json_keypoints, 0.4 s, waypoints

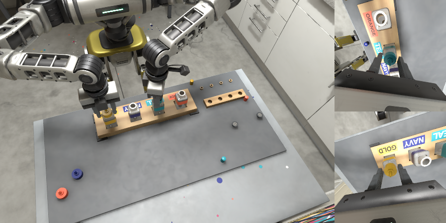R 432 -109 116, 0 0 -100, 2 100 0, 42. L 430 72 117, 0 0 -100, 91 -41 0, 42. Base. Camera 869 -47 763, -50 18 -85, 31 95 2
{"right": {"points": [432.7, -109.4, 235.6, 431.9, -140.3, 115.6, 432.9, -78.6, 115.6]}, "left": {"points": [429.8, 71.6, 236.5, 458.4, 58.7, 116.6, 402.0, 84.3, 116.4]}, "base": [0.0, 0.0, 0.000]}

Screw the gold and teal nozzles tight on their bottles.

{"right": {"points": [432.7, -109.3, 235.8, 433.6, -131.7, 115.8, 431.2, -87.0, 115.8]}, "left": {"points": [429.8, 71.6, 236.5, 451.2, 63.6, 116.6, 409.1, 79.4, 116.4]}}
